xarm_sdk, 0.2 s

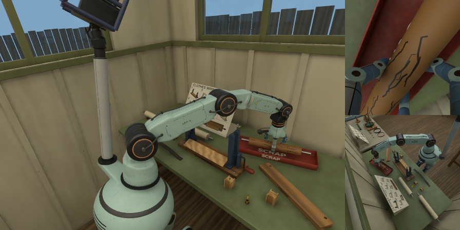R 635 -269 49, 12 4 -99, 94 31 13, 52, tips 0 -30 151, 29 21 146, -29 21 146. Base. Camera -347 -580 740, 57 68 -45, 74 -67 -8
arm.set_servo_cartesian([634.7, -268.6, 48.9, 172.7, -0.1, 108.1])
arm.set_gripper_position(311)
arm.move_thumb(0.0, -30.1, 151.0)
arm.move_index(29.2, 20.9, 146.2)
arm.move_middle(-29.2, 21.1, 145.8)
base.move(0.0, 0.0, 0.0)

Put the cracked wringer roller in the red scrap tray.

arm.set_servo_cartesian([634.3, -266.7, 31.9, 172.7, -0.1, 107.6])
arm.set_gripper_position(222)
arm.move_thumb(0.0, -10.1, 144.7)
arm.move_index(31.4, 7.6, 144.4)
arm.move_middle(-32.1, 8.8, 144.4)
base.move(-0.1, 0.0, 0.0)
